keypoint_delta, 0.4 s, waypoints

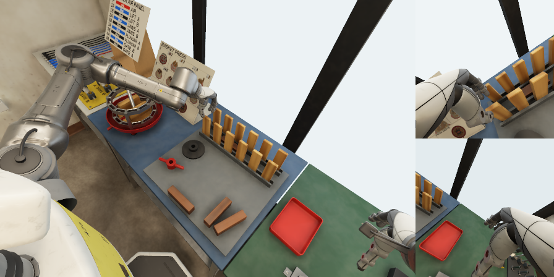R 378 477 111, 0 100 0, 71 0 70, 104, tips 9 -10 133, 25 112 135, 7 113 135, -11 113 131. L 18 603 653, 0 100 0, -68 0 -73, 35, tips 14 -25 134, 25 -76 136, 7 -77 135, -11 -43 71. Base. Camera 782, 3 77 64, 100 -3 0

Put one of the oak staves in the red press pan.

R499500500501500500501499500 L499514499504499506495499495t500496500i500505500m500504500r500500500 B500500500
